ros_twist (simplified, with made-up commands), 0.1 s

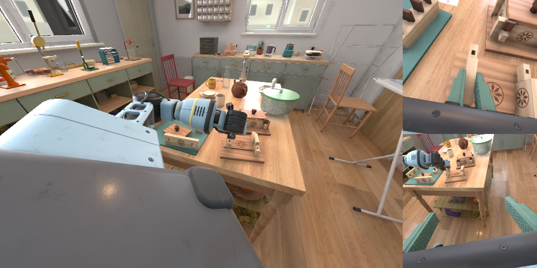R 378 -185 355, 38 84 -40, 92 -40 3, 110. L 494 542 95, 37 62 -69, 86 -51 0, 15. Base. Head 69 37. Camera 171 81 489, 28 75 -60, 94 -35 0

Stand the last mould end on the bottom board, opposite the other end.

right_twist: {linear: {x: 0.000, y: 0.000, z: 0.000}, angular: {x: 0.00, y: 0.00, z: 0.00}}
right_gripper: {position: 0.110}
left_twist: {linear: {x: -0.002, y: -0.009, z: -0.040}, angular: {x: 0.00, y: 0.00, z: 0.00}}
left_gripper: {position: 0.000}
cmd_vel: {linear: {x: 0.000, y: 0.000}, angular: {z: 0.00}}
head: {pan: 0.00, tilt: 0.00}
